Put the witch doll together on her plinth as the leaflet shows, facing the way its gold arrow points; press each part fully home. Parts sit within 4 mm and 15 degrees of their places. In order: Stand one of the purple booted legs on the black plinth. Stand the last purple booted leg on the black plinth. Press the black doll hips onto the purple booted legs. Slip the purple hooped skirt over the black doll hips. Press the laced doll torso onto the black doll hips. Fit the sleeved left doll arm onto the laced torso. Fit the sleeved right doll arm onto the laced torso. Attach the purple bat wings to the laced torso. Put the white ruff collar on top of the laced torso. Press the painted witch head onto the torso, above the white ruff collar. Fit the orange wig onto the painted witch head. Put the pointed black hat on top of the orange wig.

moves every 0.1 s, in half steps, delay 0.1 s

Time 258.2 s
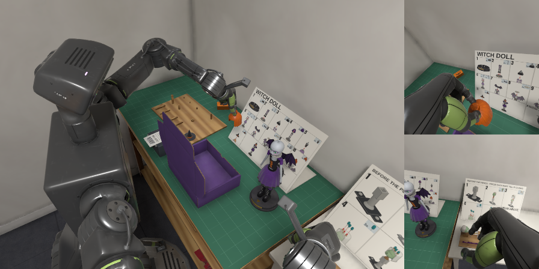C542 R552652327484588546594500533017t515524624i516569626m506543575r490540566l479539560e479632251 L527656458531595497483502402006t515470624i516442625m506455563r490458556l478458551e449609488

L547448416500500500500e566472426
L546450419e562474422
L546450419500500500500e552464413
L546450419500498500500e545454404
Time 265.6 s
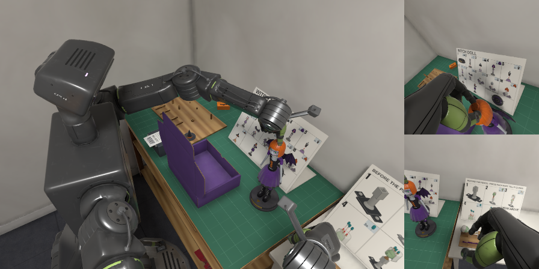C542 R552652327484588546594500533017t515524624i516569626m506543575r490540566l479539560e479632251 L556648409525597501497502400007t515471624i516442625m506455563r490457556l478458551e482607430

Lt500506500i499490500m500501505r500502503l501502504
Lt499503500m500501504r500501503l500501503
Lm500501507r500502506l501502506
Lm500500504r500500504l500500503
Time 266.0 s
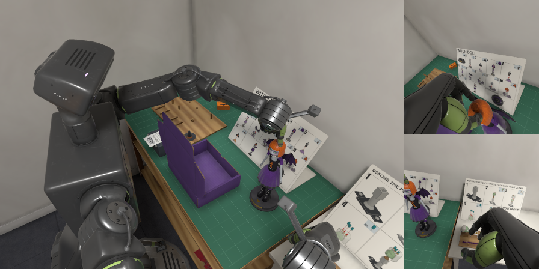C542 R552652327484588546594500533017t515524624i516569626m506543575r490540566l479539560e479632251 L556648409525597501497502400017t516476624i515432625m506456566r490458559l478460553e482607430

Lm500499504r500500504l500500503
L494494501m500500502r500500502l500500502
L489472501m500500502r500500502e494480494
L484448504t500504500i500496500m500500502r500500502l501500501
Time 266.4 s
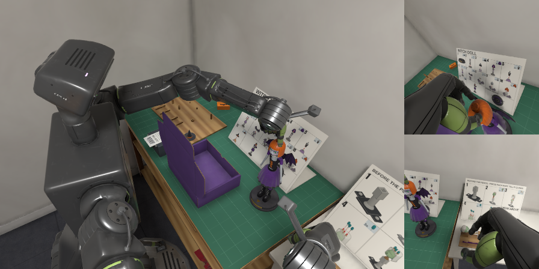C542 R552652327484588546594500533017t515524624i516569626m506543575r490540566l479539560e479632251 L556648409525597501497502400018t515476624i515430625m506456571r490459564l478460558e482607430

L470442519m500500502l501500501
L453452538499504498500m500500502r500501501
L438472562498506497500r500501501e468462594
L429490579500506496500e449450602
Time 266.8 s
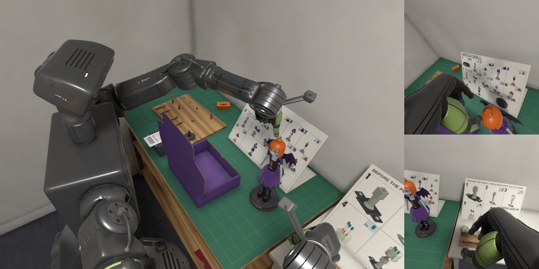C542 R552652326484588546594500533017t515524624i516569626m506543575r490540566l479539560e479632251 L550637413526597501496502400023t515480624i515427625m506456574r490459565l479461559e479599437

L426498585498506497500e437450597
L425498583498506497500e431456589
L426498580499506498500e427470587
L426498580499508498500e427488587
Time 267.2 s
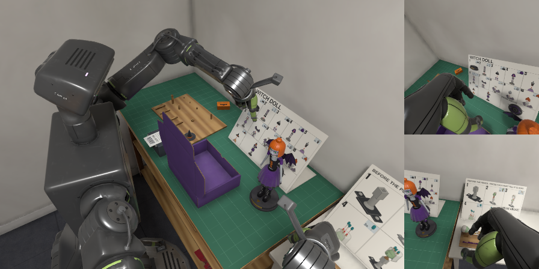C542 R552652327484588546594500533017t515524624i516569626m506543575r490540566l479539560e479632251 L535636431530595499491502400024t515480624i515426625m506456574r490460566l479461559e465588460

L427498582499508498500
L427498582498506497500
L427498582498506497500
L427498582499506498500e406522569
